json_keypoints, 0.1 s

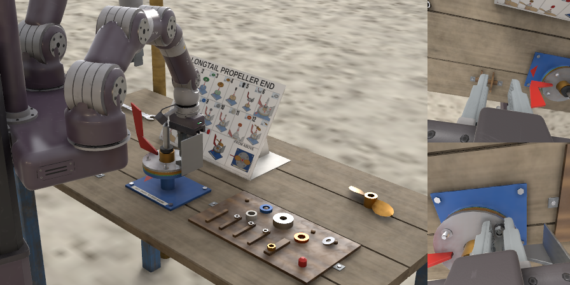R 429 126 108, 0 0 -100, 34 -94 0, 17. L 401 414 307, 0 0 -100, 26 -96 0, 30. Base. Camera -368 -1419 945, 45 79 -42, 87 -50 0
{"right": {"points": [429.2, 126.3, 227.5, 423.0, 143.7, 107.5, 435.7, 108.7, 107.6]}, "left": {"points": [401.0, 413.9, 427.1, 407.8, 389.8, 307.1, 394.6, 438.2, 307.1]}, "base": [0.0, 0.0, 0.000]}

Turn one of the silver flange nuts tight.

{"right": {"points": [429.7, 124.4, 227.5, 430.4, 134.1, 107.5, 429.1, 114.2, 107.6]}}
